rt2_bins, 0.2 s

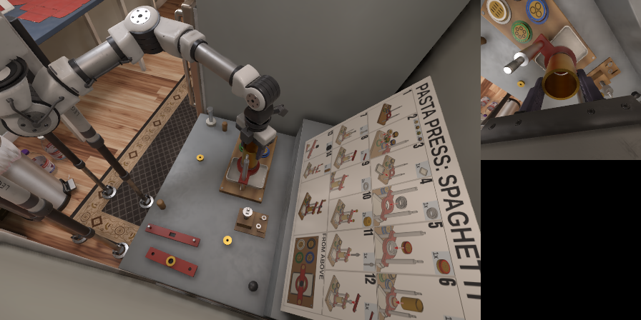R 790 161 187, -1 0 -100, 86 -51 -1, 56. Camera 834 -251 753, -10 54 -84, 96 27 6

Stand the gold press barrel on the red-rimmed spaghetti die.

0 128 128 123 128 128 128 163
